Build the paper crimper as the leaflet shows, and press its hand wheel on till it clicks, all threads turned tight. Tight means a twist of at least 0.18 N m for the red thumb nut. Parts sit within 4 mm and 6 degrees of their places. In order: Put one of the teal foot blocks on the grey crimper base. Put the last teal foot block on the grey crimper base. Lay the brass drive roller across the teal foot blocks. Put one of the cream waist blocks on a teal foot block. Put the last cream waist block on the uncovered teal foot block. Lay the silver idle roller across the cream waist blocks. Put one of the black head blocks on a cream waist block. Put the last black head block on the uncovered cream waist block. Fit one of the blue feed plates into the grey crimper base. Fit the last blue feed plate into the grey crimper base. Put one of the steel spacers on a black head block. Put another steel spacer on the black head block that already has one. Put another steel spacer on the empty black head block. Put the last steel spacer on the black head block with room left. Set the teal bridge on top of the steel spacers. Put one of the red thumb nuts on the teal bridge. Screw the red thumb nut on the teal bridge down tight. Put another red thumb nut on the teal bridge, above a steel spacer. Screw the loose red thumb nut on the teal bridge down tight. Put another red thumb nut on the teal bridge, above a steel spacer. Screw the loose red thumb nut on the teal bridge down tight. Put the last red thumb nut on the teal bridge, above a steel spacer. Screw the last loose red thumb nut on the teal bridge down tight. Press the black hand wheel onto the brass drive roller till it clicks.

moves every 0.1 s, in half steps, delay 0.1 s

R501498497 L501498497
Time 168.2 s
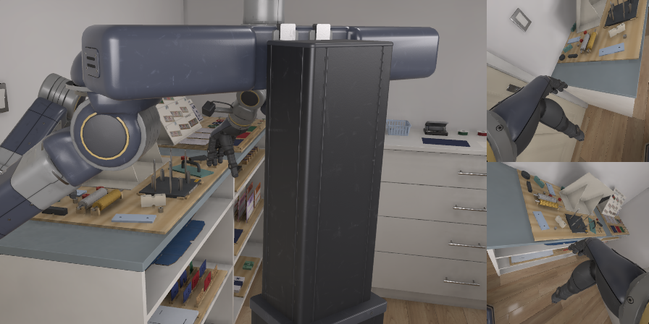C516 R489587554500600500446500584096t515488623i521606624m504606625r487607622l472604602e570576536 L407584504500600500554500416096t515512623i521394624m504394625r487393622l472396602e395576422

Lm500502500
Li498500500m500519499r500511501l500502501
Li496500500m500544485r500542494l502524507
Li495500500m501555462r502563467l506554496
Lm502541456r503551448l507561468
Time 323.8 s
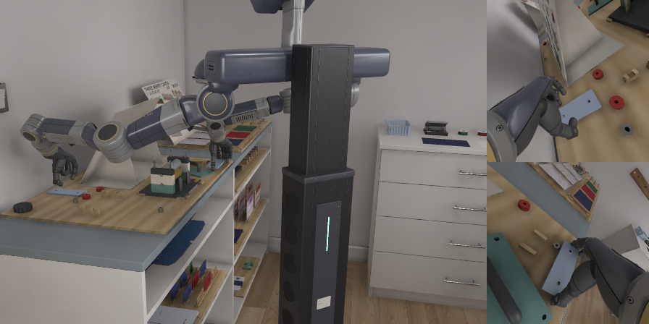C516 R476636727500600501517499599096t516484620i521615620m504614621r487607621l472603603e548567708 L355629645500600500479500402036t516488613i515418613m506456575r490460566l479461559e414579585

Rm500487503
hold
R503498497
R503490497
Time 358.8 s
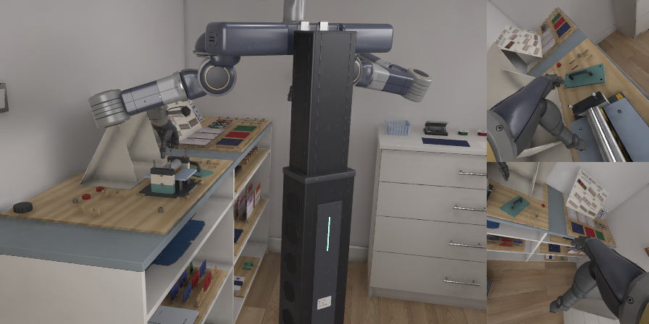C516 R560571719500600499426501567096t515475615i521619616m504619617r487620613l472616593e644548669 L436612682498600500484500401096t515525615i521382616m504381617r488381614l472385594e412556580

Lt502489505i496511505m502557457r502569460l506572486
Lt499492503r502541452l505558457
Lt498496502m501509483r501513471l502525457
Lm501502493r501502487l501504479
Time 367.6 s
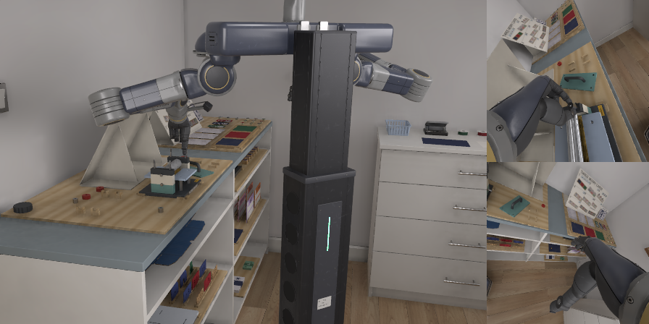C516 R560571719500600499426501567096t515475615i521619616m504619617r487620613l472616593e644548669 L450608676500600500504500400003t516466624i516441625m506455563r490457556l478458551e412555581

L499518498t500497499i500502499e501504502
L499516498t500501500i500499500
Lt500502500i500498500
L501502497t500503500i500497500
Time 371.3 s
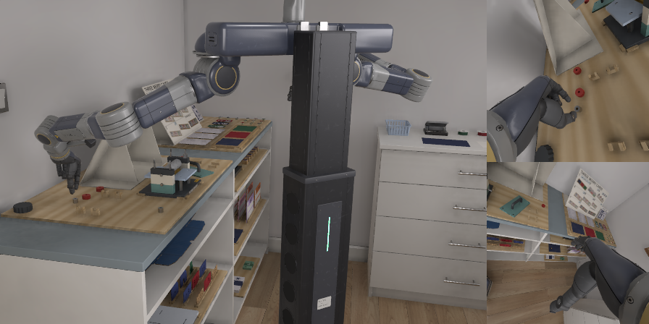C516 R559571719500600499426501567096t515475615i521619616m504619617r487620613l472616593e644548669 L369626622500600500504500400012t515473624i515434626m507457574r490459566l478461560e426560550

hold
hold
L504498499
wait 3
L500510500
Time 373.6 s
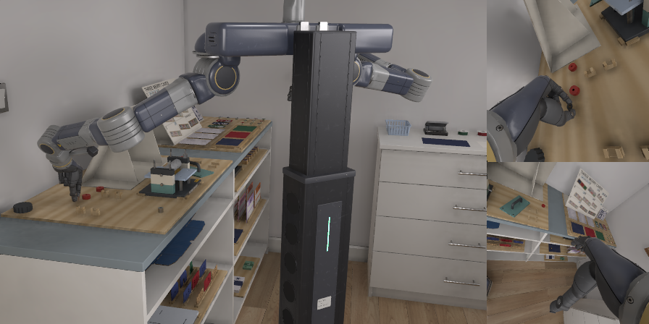C516 R559571719500600499426501567096t515475615i521619616m504619617r487620613l472616593e644548669 L370632623500600500504500400003t514467624i516442625m507457568r490460560l479461554e427563551

L569436546m500500497r500499498l500499498e501458475
L590440547e504460474
L603448541e510464472
L611458533t503490497m500499499r500499499l500499499e513468473
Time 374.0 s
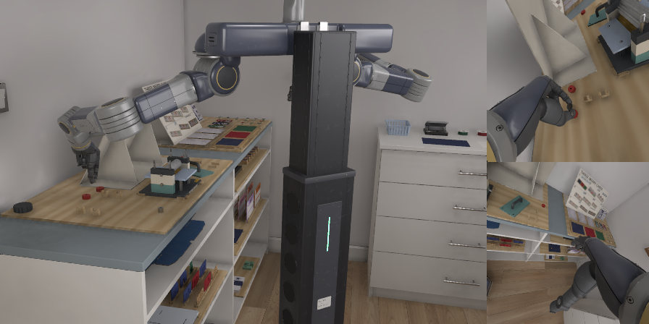C516 R559571719500600499426501567096t515475615i521619616m504619617r487620613l472616593e644548669 L382621632500600500504500400003t514467624i516442625m507456565r490459558l479460552e428555545

L617466527e512470477
L616470529e505474488
L609468535t502489497m500499499r499499499l500499499e494476500
L590466547e474474523
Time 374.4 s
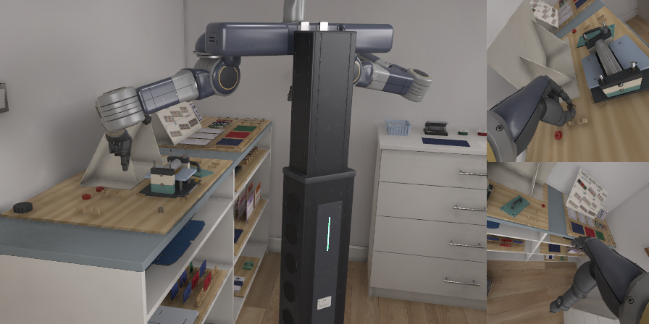C516 R560571719500600499426501567096t515475615i521619616m504619617r487620613l472616593e644548669 L409611640499600500504500400004t515467624i516442625m507456563r490458557l478459551e430548541

L561462569e451480553
L535460587
L521462600
L523474600
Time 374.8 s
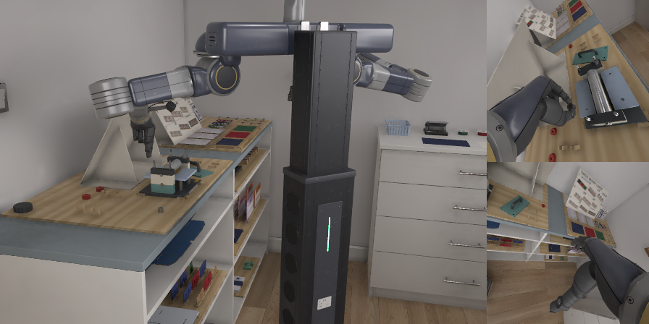C516 R560571719500600499426501567096t515475615i521619616m504619617r487620613l472616593e644548669 L423604652500600500504500400004t515467624i516442625m507455563r490457556l478458551e420544551

L538490589
L549502569e472504586
L551510549
L541512531
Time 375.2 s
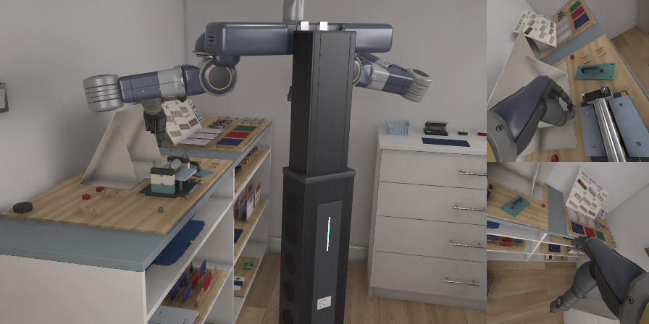C516 R559571720500600499426501567096t515475615i521619616m504619617r487620613l472616593e644548669 L431601674500600499504499400004t515467624i516442625m507455563r490457556l478458551e411544573

L526508517
L511504507
hold
hold
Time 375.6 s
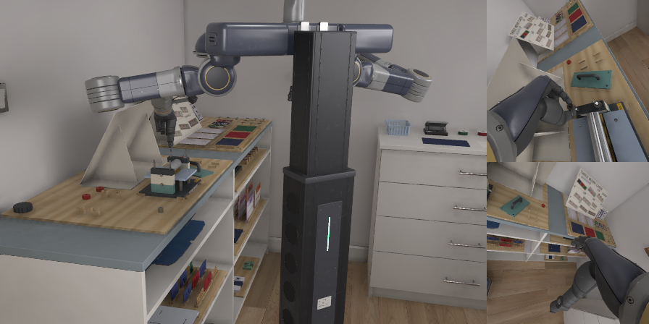C516 R560571719500600499426501567096t515475615i521619616m504619617r487620613l472616593e644548669 L437603680500600500504500400004t515467624i516442625m507455563r490457556l478458551e410546580

hold
hold
L499502498
L499506498
L499508498
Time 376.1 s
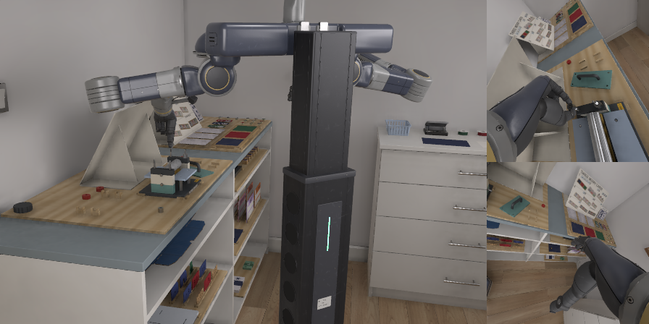C516 R560571719500600499426501567096t515475615i521619616m504619617r487620613l472616593e644548669 L437603680500600500504500400004t515467624i516442625m507455563r490457556l478458551e410546580

L499510498
L501510497
L501510497
L499510498
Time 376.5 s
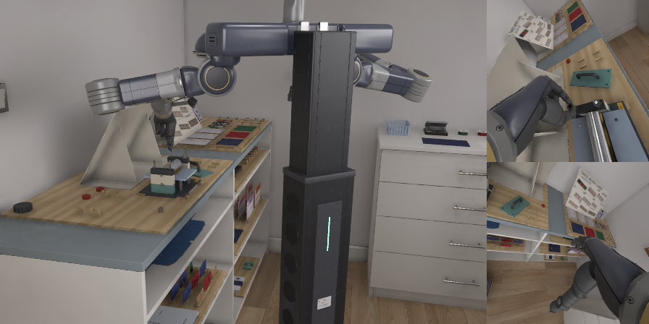C516 R560571719500600499426501567096t515475615i521619616m504619617r487620613l472616593e644548669 L437605680500600500504500400004t515467624i516442625m507455563r490457556l478458551e410548580

L499510498501500502500
L501510497
L501508497
hold
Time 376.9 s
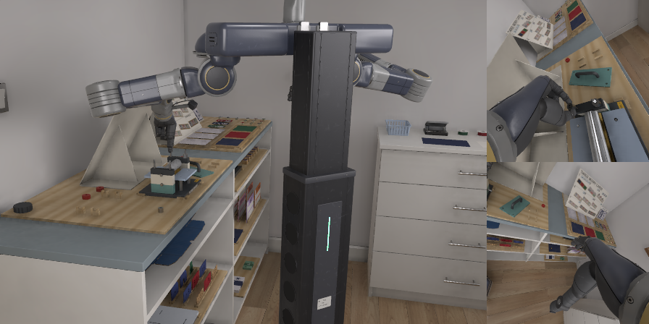C516 R560571719500600499426501567096t515475615i521619616m504619617r487620613l472616593e644548669 L437607680499600500504500400004t515467624i516442625m507455563r490457556l478458551e410549580

hold
hold
L501506497
L501514497t502491498i501507498e501502504
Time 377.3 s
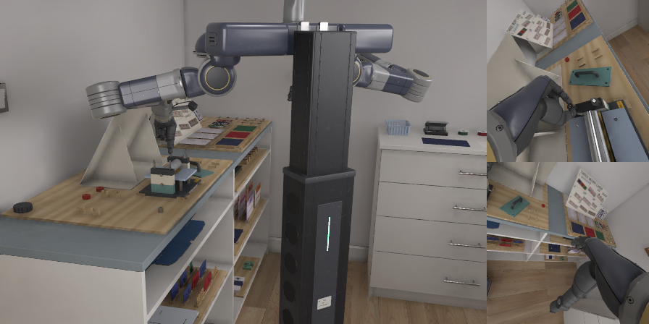C516 R560571719500600499426501567096t515475615i521619616m504619617r487620613l472616593e644548669 L437608680499600500504500400004t515467624i516442625m507455563r490457556l478458551e410550580

L499516498t500497499i500502499
L499514498t500501500i500499500
L501510497t500502500i500498500
Lt500503500i500497500
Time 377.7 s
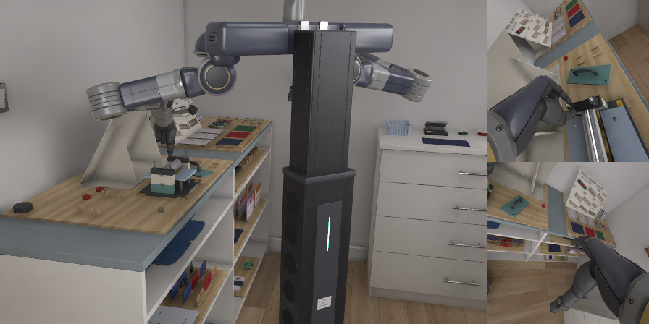C516 R560571719500600499426501567096t515475615i521619616m504619617r487620613l472616593e644548669 L437612680499600500504500400006t515468624i516440625m507455563r490457556l478458551e411551580

Lt500504500i499496500
Li499496500m500500501r500500501l500500501
Lm500501505r500500503l500501504
Li500498500m500501504r500501504l501503504
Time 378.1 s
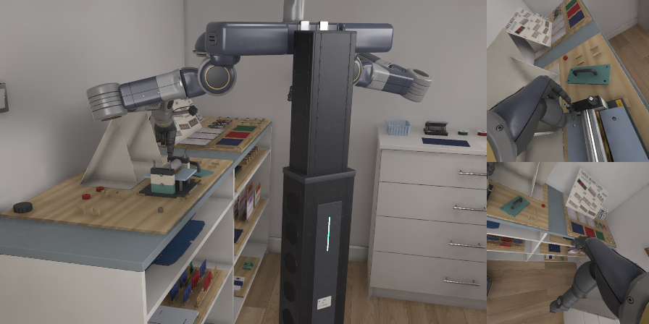C516 R560571719500600499426501567096t515475615i521619616m504619617r487620613l472616593e644548669 L437612680499600500504500400012t515472624i515436625m507455563r490457556l478458551e411551580

Rt500501501i499498502m500493502r500498501 Lm499501507r500502507l501501504
Rt501505504i497494505m500463501r500482504l500493506 Lm499500504
Rt501509506i495490506m501435481r501438493l503460514 Lm499499504r500499503l500500502
Rt501511506i495488506m502437460r502426466l506430495 Lm500500502r500500502l500500502
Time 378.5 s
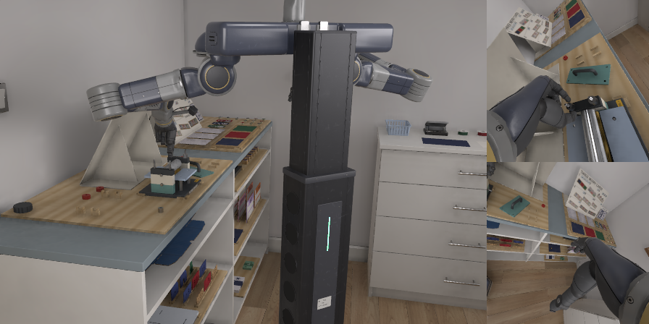C516 R560571719500600499426501567096t516477618i519616619m504595620r487608617l472612597e644548669 L437612680499600500504500400012t515472624i515434626m506456570r490459563l478460556e411551580

Rt502508504r503446450l507434465 Lm500500502r500500502
Rt499505502m501488476r502480461l505466456 Lm500500502l501500502
Rl502492473 Lm500500502r500501501
Rm500499495r500500496 Lm500500502
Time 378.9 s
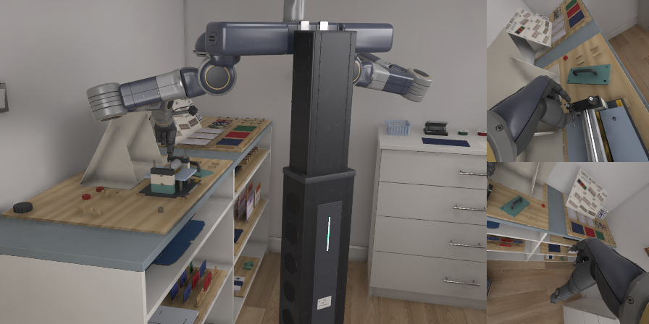C516 R560571719500600499426501567072t516487623i515606624m506544578r490540569l478539567e644548669 L437612680499600500504500400013t515472624i515434626m506456572r490459565l478460558e411551580

Rr500500498l501500498 L499498498l500501501
Rl501500498 L499492498m500500501
Rm500500499 L498482494
Rl500500498 L497460484500498500500
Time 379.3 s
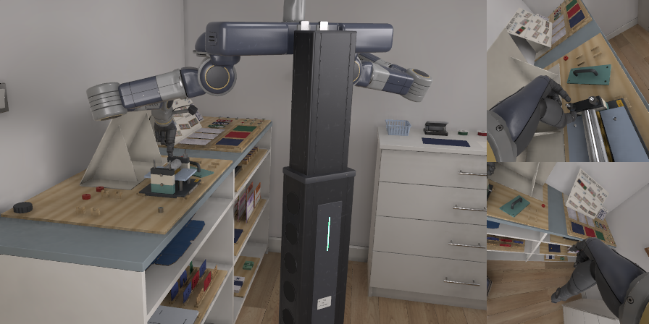C516 R560571719500600499426501567072t515488623i515606624m506544575r490540567l479539562e644548669 L437611680499600500504500400012t515472624i515434626m506456574r490460566l478461559e411551580

L494438473500496500500
L488422454500494500500e502448453
Rl500500499 L482418436500494500500e511442436
L478426423499494498500
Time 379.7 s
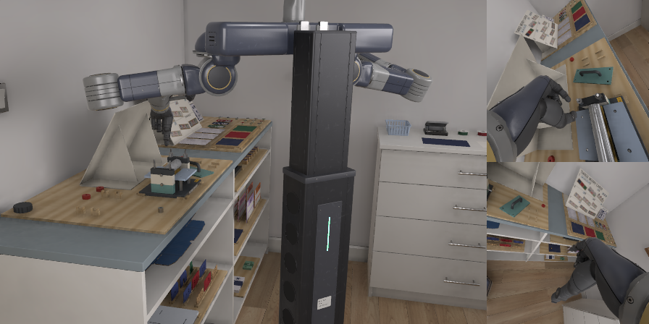C516 R560571719500600499426501567072t515488623i515606624m506544574r490540566l479539561e644548669 L434597672499600500507500400012t515472624i515434626m506456574r490460566l478461559e411543573

L476440415499494498500
L476466417497494499500
L480488429497494499500
L487504452
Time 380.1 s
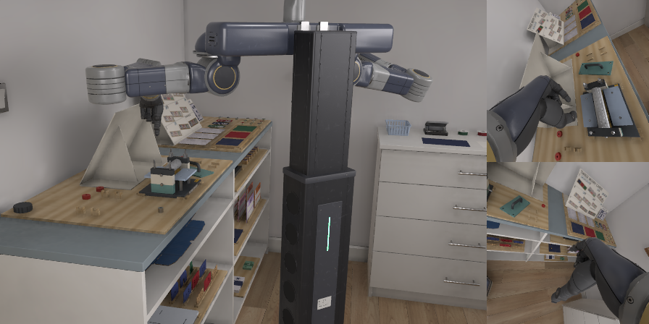C516 R560571719500600499426501567072t515488623i515606624m506544574r490540566l479539560e644548669 L429586655500600500512500401012t515472624i515434626m506456574r490460566l478461559e418536553

L493510471500498500500
L496508487
hold
hold
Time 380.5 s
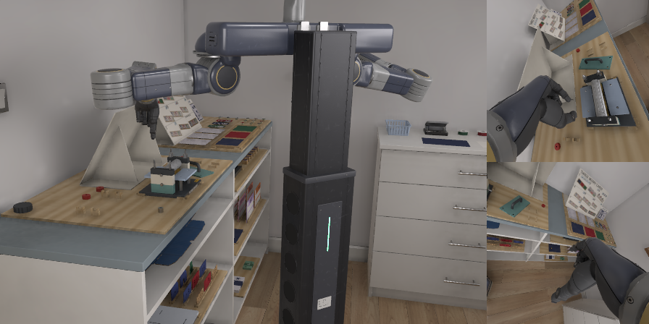C516 R560571719500600499426501567072t515488623i515606624m506544574r490540566l479539560e644548670 L428588649500600500514500401012t515472624i515434625m506456574r490460566l478461559e424538546

hold
R501498497 L501498497
R501490497e500490500 L501490497e500484500
R501474497e500476500 L501474497e500468500
R501460497e500462500 L501460497e500458500
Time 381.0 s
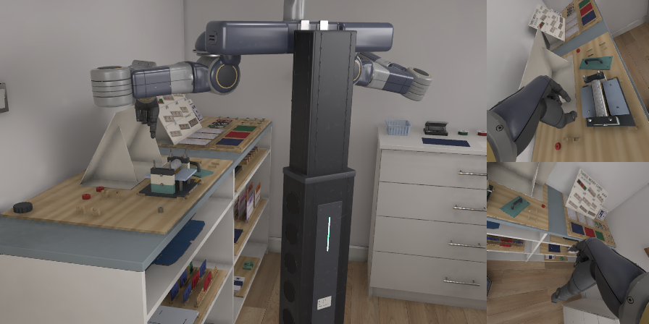C516 R560569719500600499426501567072t515488623i515606624m506544574r490540566l479539560e644547669 L428586649500600499514500401012t515472624i515434625m506456574r490460566l478461559e424536546

R501450497e499454503 L501450497e500454500
R501444497e499448504 L501444497e498450501
R501450497e499452504 L502450499e499454503
R499460498e499462503 L502460499e499462503
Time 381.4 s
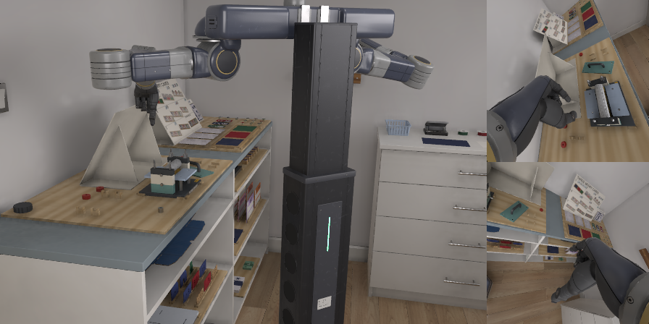C516 R560560719500600499426501567072t515488623i515606624m506544574r490540566l479539560e644537670 L428576649500600500514500401012t515472624i515434626m506456574r490460566l478461559e424526545

R500462500e500462500 L499462498e500462500
R501466497e499462498 L499466498e500462500
R501478497e501474496 L501478497e500474500
hold
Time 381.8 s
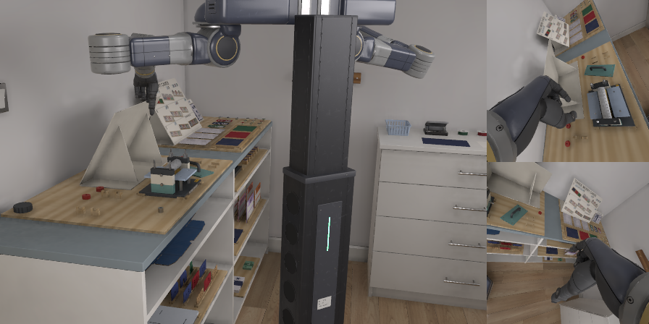C516 R560551719500600499426501567072t515488623i515606624m506544574r490540566l479539560e644529670 L428568649500600499514500401012t515472624i515434625m506456574r490460566l478461559e424517546

hold
hold
hold
hold
B500500501
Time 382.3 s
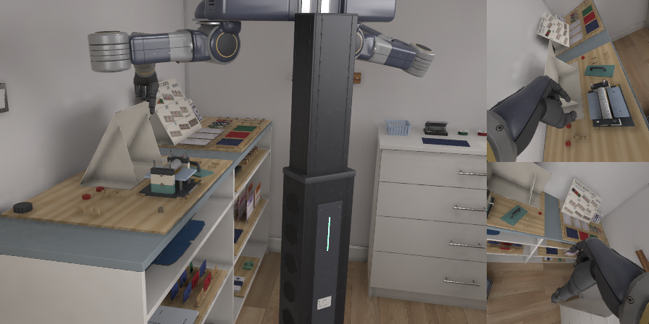C516 R559551719500600499426501567072t515488623i515606624m506544574r490540566l479539560e644527669 L428567649500600500514500401012t515472624i515434626m506456574r490460566l478461559e424516546

B500498505
B500496510
B500494516
R504500499 B500493521
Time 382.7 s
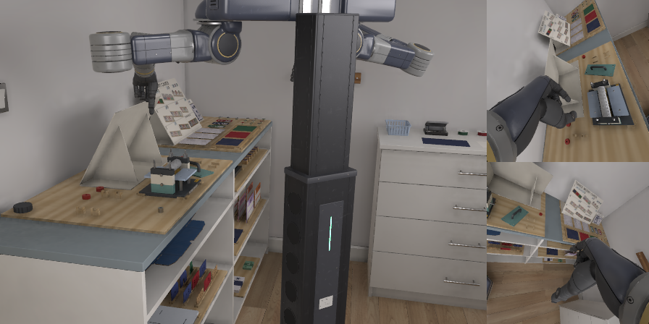C516 R558550720500600499424501566072t515488623i515606624m506544574r490540566l479539560e643527671 L427567647500600500516500401012t515472624i515434625m506456574r490460566l478461559e425516544

B499491526
B499489532
B500487537
B500485541
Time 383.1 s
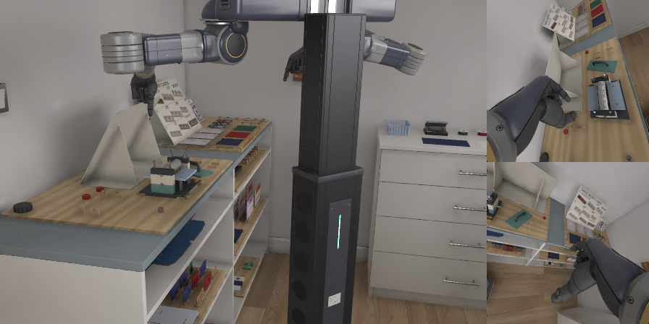C516 R551550723500600499419501559072t515488623i515606624m506544574r490540566l479539560e641527681 L428567639500600500524500403012t515472624i515434625m506456574r490460566l478461559e433516537

B500483546
B500482551
B500481555
B500479559
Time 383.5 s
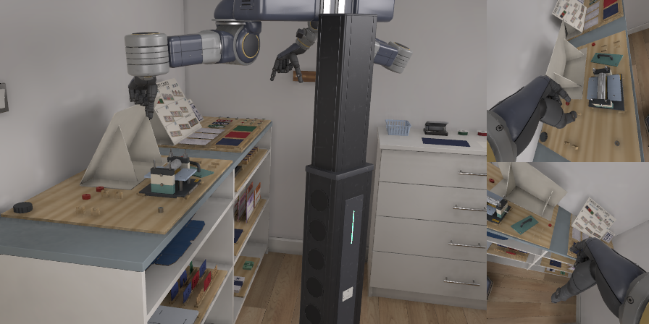C516 R539551728500600499411501546072t515488623i515606624m506544574r490540566l479539560e635527698 L429567627500600499538500408012t515472624i515434625m506456574r490460566l478461559e449516527

B500478563
B500477566
B500476569
B500474572
